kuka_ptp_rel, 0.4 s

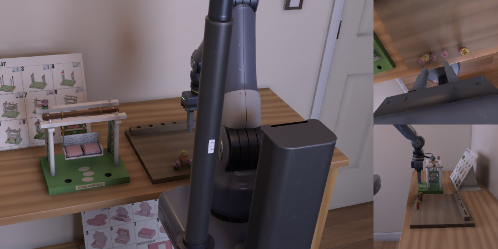R joints 8 32 104 1 44 -9, 433 -48 163, 0 1 -100, 1 -100 -1, 41. Torso joints 567. Base. Camera -956 584 1021, 80 -34 -49, -35 -93 8

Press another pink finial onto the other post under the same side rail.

PTP_REL {A1 4.80, A2 9.81, A3 1.41, A4 0.05, A5 -11.20, A6 -4.87}
